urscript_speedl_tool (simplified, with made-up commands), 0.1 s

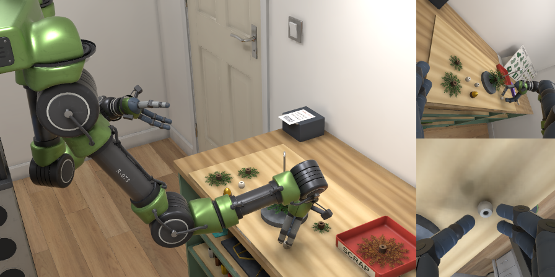R 157 958 1195, -29 96 1, -36 -10 -93, 26, tips 0 -22 146, 12 21 146, -12 21 147. L -185 783 1623, 96 22 -15, 8 -77 -63, 126, tips 0 75 145, 12 -74 147, -12 -74 147. Base. Camera 1005, -3 48 88, 100 6 0

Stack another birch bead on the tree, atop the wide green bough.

right: speedl(in_tool([0.009, -0.004, 0.037, 0.00, 0.00, 0.00]), a=5)
right: rq_move(220)
right: set_thumb([0.000, 0.019, 0.000])
right: set_index([0.000, -0.017, 0.000])
right: set_middle([0.000, -0.023, -0.005])
left: speedl(in_tool([0.000, 0.000, 0.000, 0.00, 0.00, 0.00]), a=5)
left: rq_move(0)
left: set_thumb([0.000, 0.000, 0.000])
left: set_index([0.000, 0.000, 0.000])
left: set_middle([0.000, 0.000, 0.000])
set_base([0.000, 0.000, 0.00])
